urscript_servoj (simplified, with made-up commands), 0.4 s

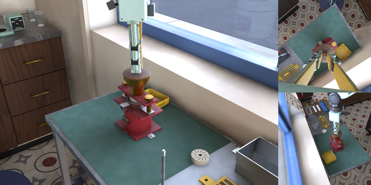R joints 46 35 93 0 52 -3, 588 -585 260, 0 0 -100, 68 73 0, 23. Torso joints 163. Base. Camera 67 -1357 677, 49 72 -49, 82 -57 -2
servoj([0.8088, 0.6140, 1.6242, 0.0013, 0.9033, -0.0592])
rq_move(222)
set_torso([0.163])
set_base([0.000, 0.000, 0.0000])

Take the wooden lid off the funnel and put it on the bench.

servoj([0.8096, 0.6025, 1.6178, 0.0011, 0.9207, -0.0598])
rq_move(255)
set_base([0.000, 0.000, 0.0002])
